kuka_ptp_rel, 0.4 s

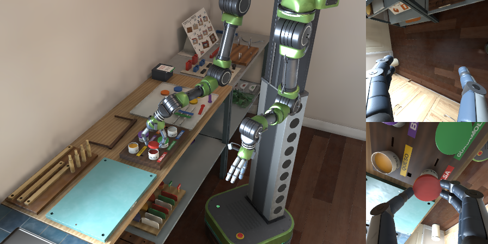R joints -20 8 83 -32 -54 -126, 590 -88 109, 16 6 -99, -92 38 -12, 49, tips 0 -34 144, 12 33 146, -12 32 147. L joints 26 -17 121 5 -109 6, 386 359 165, 50 24 -83, -69 -46 -55, 126, tips 0 75 145, 12 -74 147, -12 -74 147. Torso joints 816. Base. Camera 1135 1395 1305, -36 -75 -56, -90 43 0

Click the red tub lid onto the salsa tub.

R: PTP_REL {A1 -0.20, A2 0.41, A3 -1.12, A4 -0.43, A5 0.48, A6 0.68}
R: GRIP(34.4)
L: PTP_REL {A1 0.05, A2 0.05, A3 -0.08, A4 0.01, A5 0.00, A6 -0.05}
